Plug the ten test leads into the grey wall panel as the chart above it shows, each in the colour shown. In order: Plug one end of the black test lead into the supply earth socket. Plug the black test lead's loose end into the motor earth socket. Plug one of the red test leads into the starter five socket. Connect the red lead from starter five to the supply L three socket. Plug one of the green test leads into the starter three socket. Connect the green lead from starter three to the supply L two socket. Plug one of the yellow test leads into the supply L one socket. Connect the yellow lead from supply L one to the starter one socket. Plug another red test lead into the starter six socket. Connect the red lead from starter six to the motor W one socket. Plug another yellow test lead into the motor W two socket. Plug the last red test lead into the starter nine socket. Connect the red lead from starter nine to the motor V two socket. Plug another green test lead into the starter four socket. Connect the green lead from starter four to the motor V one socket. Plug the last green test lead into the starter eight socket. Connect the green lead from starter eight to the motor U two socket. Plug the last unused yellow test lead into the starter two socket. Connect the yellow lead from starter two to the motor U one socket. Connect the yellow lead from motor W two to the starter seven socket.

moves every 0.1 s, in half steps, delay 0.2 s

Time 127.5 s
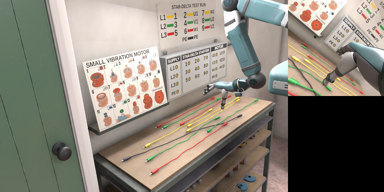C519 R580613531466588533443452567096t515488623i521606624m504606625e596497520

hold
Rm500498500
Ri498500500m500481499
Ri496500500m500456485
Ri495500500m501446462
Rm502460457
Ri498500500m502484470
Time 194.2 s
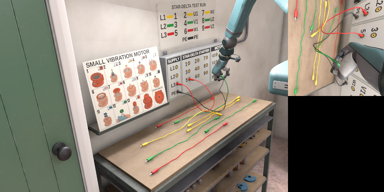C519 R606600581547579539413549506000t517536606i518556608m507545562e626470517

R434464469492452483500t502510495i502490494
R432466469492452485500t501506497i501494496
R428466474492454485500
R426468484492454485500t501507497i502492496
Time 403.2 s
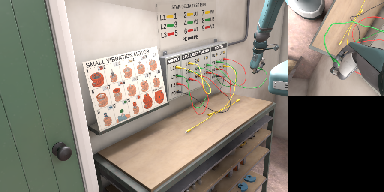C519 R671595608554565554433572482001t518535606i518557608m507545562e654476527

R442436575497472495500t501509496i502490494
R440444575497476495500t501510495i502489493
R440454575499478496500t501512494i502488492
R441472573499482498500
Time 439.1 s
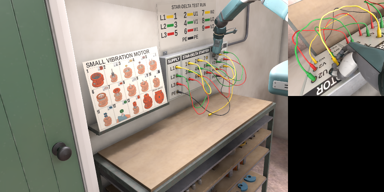C519 R618576636528562573451575455013t518527607i517567608m507544567e633487533

Rm500500505
R499500498
Rm499500502
R500500500
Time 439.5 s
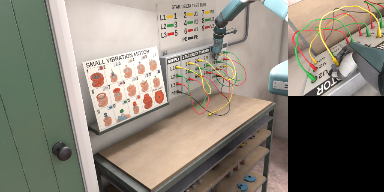C519 R618576636528562573451575455013t518527606i517567608m507544573e633487533

Rm500500501
R502498494
R500492484
R511484461
R529480431500504500500
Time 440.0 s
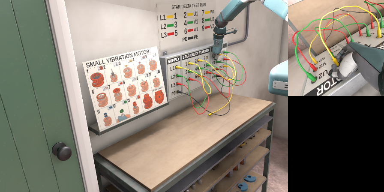C519 R618576635528562573451575455013t518527606i517567608m506544574e633485532

R542480408501512502500
R545486398500522506500
R536496400501532511500t500505500i501495500
R522506406502540515500
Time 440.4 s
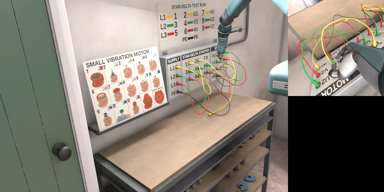C519 R626572617532562572446574460013t518527606i517567608m506544574e637470521

R514510413501546519500i501495500
R510508418501546519500i500495500
R512508420500546521500t500501500i500495500
R512508420500546521500t500502500i501495500
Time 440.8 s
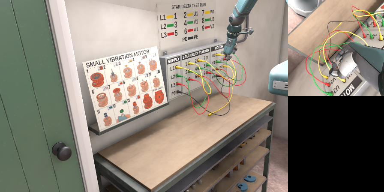C519 R630574598545566561427566482005t518532606i518560608m506544574e639460509

R512510420500546521500t500503500i501495500
R511510422500546521500t500504500i501495500
R508512425500544521500i500495500
R506518427500544523500t500503500
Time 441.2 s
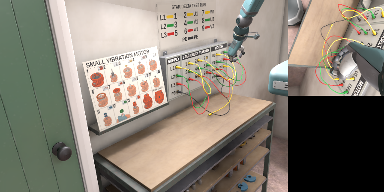C519 R632576583551572547417556506000t518535606i519555608m506544574e641455500

R502526432500544523500t500503500
R499532435500544523500t500504500
R496540441499544525500t500504500
R490550445499544525500t500500499i500499499
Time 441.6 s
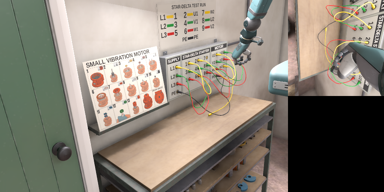C519 R633580567551580531415541533000t518538607i519551608m506544574e642452495

R485560450499542527500t500502498i501497498m500500498
R479568455501542527500m500500497
R474578460500542529500m500500497
R468586464500540529500i500498499m500500497
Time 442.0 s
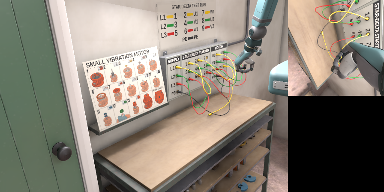C519 R630594554541590514426524562000t518539606i520551608m507544573e640456501

R463594467498538531500m500500497
R460600470497538532500
R460602470497538532500
R460602470497538532500
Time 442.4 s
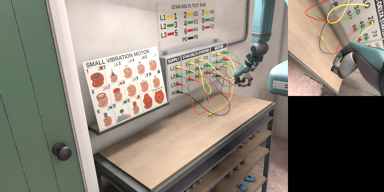C519 R624611547525597505440512579000t518539606i519551608m507544569e632471520

R460602472497536534500
R456602478495534534500
R446586500496526530500
R430562535496516522500t500501499
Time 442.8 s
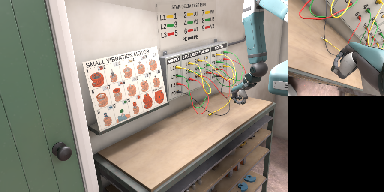C519 R615633541502600498462502593000t518539606i519551608m507544569e620496535

R420534563499504512500t500500499i500500499
R420514580498496506500t500496500i499506500m500500502
R429502578499494502500t500491501i499513500
R443498565500494500500t500490501i498514501m500501503
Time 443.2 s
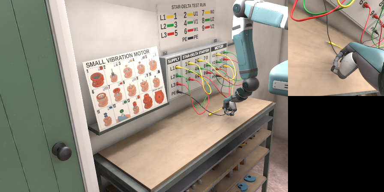C519 R600645550488599496471500596000t517539606i519551607m507544569e613505535

R460498547m500500502
R473500532i499504500m500499503
R485500519502498501500
R493500509
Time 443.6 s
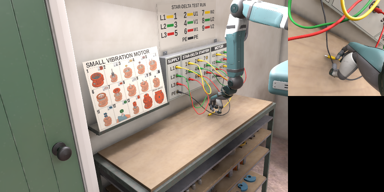C519 R588645563488599495468501595011t517529607i517566608m507544573e611505534

Ri500499500
hold
hold
R494520507
R488536515
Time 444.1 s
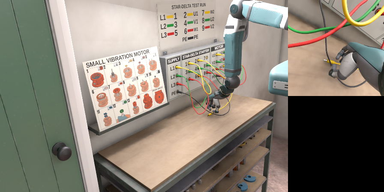C519 R587645564488599496467500594011t518528607i517566608m507543574e610505534

R485530523
R488512528
R490502528500502500500
R493500527
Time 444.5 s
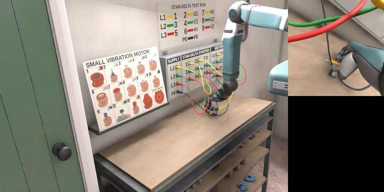C519 R585650568488599496467500594011t518528607i517565608m507543574e610511535

R496504515
R499510502
hold
Rt499500500
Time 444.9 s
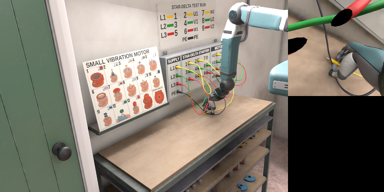C519 R584651572488599496468500595011t518528606i517565608m507543574e610512535

Rt500504501i501495500
R500506500
Rt500500501i501495500
Rt500498500i501495500
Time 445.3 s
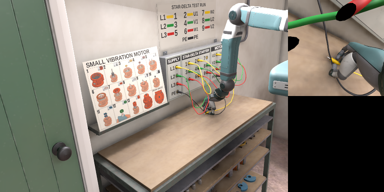C519 R584651571488599495468501595009t518529606i518563608m507543574e610512535

R499508502i500495500
Rt500499501i500495500
Rt500501501i500499499
Rt500506499i501496497m500500498
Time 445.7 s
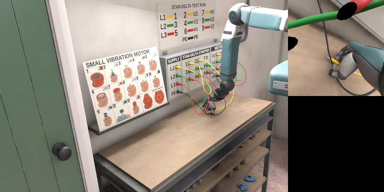C519 R584651572488599495468500595006t518528605i519557608m507543574e610512535

Rt501511497i502492495m500500497
Rt501513496i502489494m500500497
Rt501512495i502489494m500500497
R499504504t501512495m500500497
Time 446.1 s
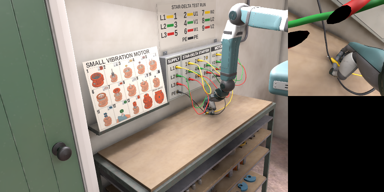C519 R584651571488599495468501595001t518533605i520554607m507543571e610512535

Ri502488493m500500497
Rt501512494m500500497
Ri503487493m500500497
hold
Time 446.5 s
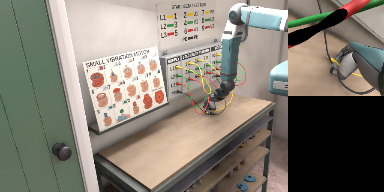C519 R584651571488599495468500595000t518534606i519554608m507543568e610512535

Rt501512494m500500497
hold
R499504504
R501498504t501513493i503486491m500502499
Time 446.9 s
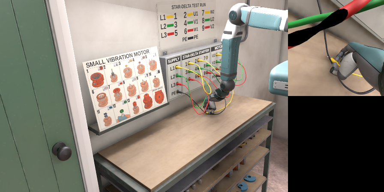C519 R584651571488599495468500595000t518534606i519554608m507543564e610512535

R507490504500502500500
R520476503500504500500
R533458501500506500500
R538438492500506500500
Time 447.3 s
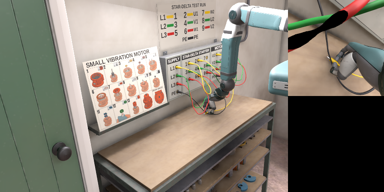C519 R585649572488599495468501595000t518534606i519554608m507545563e611510535

R540422482500506500500
R541416470500506500500
R548418461500506500500
R564432449500510500500
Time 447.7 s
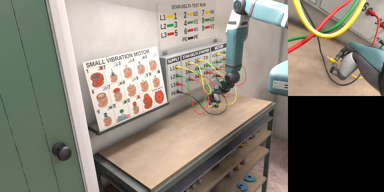C519 R594633568488599497473500596000t518534606i519554608m507545563e617494532

R577450440498512499500
R573468445498512499500
R560478456498510499500
R535488477500506500500
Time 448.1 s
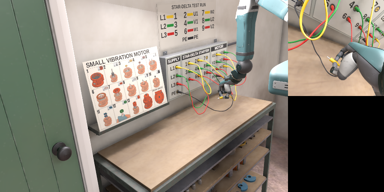C519 R606622558487599497480500598000t518534606i519554609m507545563e625482528

hold
R502502501
R500502500498500499500
hold
